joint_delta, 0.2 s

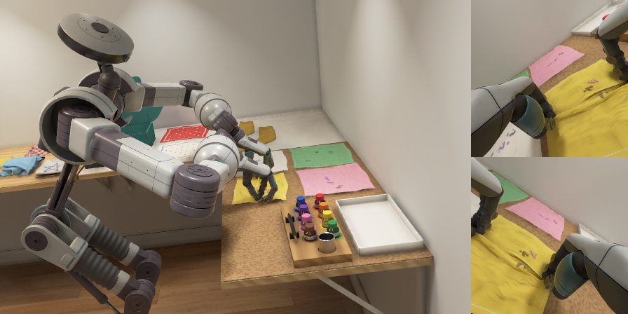R joints 102 42 -92 128 33 -88 92, 612 -47 20, 0 1 -100, 100 -5 0, 0, tips 20 45 150, 31 55 152, 6 75 151. L joints 99 57 -87 130 34 -74 77, 624 157 20, 1 0 -100, -100 5 -1, 0, tips 21 -47 152, 29 -64 154, 6 -69 152. Torso joints 377. Base. Camera 589 -1621 759, -3 94 -34, 99 -2 -13

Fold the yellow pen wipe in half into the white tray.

R499500499499499501499500t503517495i497488494m500496500 L498499498497499501499500t503477492i500518493m500502499 B500500500
